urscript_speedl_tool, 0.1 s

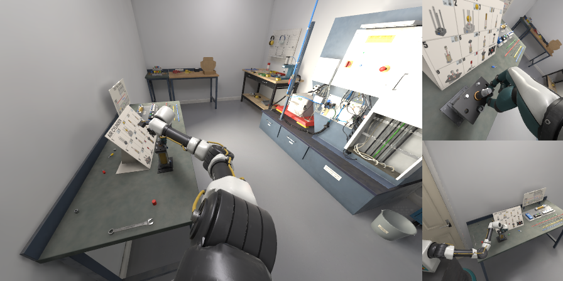R -267 472 666, -1 100 0, -47 -1 88, 7, tips 12 31 124, 21 61 126, 7 45 70, -10 42 62, -21 40 56. Base. Head -74 35. Camera 1510, 1 58 82, 100 -1 0

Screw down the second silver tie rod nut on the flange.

speedl(in_tool([0.000, 0.000, 0.000, 0.00, 0.00, 0.00]), a=5)
rq_move(255)
set_thumb([0.008, 0.023, -0.007])
set_index([-0.009, -0.013, -0.006])
set_middle([0.000, 0.000, 0.000])
set_ring([0.000, 0.000, 0.000])
set_little([0.000, 0.000, 0.000])
set_base([0.000, 0.000, 0.00])
set_head([0.00, 0.00])
